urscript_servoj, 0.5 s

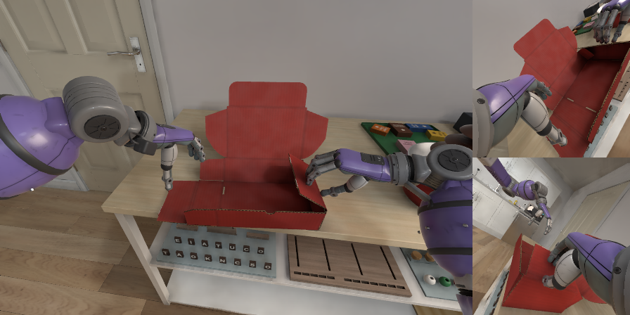R joints 69 24 -3 84 92 -87 -60, 570 -131 861, 13 56 -82, 18 80 57, 30, tips 15 25 124, 21 70 125, 4 70 126, -12 70 122. L joints 100 59 -58 118 63 -69 32, 547 176 895, 8 -3 -100, -91 40 -8, 89, tips 15 5 124, 21 -99 125, 4 -99 125, -13 -99 121. Torso joints 301. Base. Camera 204 12 1198, 80 11 -59, 13 -99 0
servoj([1.2096, 0.4155, -0.0583, 1.4583, 1.6105, -1.5196, -1.0407]) # right
rq_move(175) # right
set_thumb([0.015, 0.025, 0.124]) # right
set_index([0.021, 0.070, 0.125]) # right
set_middle([0.004, 0.070, 0.126]) # right
set_ring([-0.012, 0.070, 0.122]) # right
servoj([1.7516, 1.0338, -1.0132, 2.0567, 1.1008, -1.2044, 0.5523]) # left
rq_move(19) # left
set_thumb([0.015, 0.005, 0.124]) # left
set_index([0.021, -0.099, 0.125]) # left
set_middle([0.004, -0.099, 0.125]) # left
set_ring([-0.013, -0.099, 0.121]) # left
set_torso([0.301])
set_base([0.000, 0.000, 0.0000])

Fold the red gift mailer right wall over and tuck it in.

servoj([1.2040, 0.4115, -0.0607, 1.4440, 1.6061, -1.5177, -1.0574]) # right
rq_move(129) # right
set_thumb([0.012, 0.007, 0.125]) # right
set_index([0.021, 0.071, 0.125]) # right
servoj([1.8486, 0.9142, -1.0265, 1.6911, 1.1021, -1.1948, 0.4354]) # left
rq_move(20) # left
set_middle([0.004, -0.099, 0.126]) # left
set_ring([-0.013, -0.099, 0.122]) # left
set_base([0.000, 0.000, 0.0001])
